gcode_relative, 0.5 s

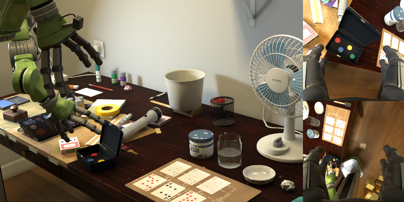R 428 -518 416, 29 9 -95, -43 -87 -22, 126, tips 18 -74 147, 18 74 147, -18 74 147, -18 -74 147. L 358 -167 128, 53 30 -79, 80 -48 36, 126, tips 18 74 146, 18 -74 147, -18 -74 147, -18 74 147. Camera 657 -1583 731, -5 94 -34, 100 3 -6

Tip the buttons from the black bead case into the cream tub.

T2 G91 G1 X-7.3 Y-0.5 Z-23.2 A7.1 B9.2 C-15.4 S126.1
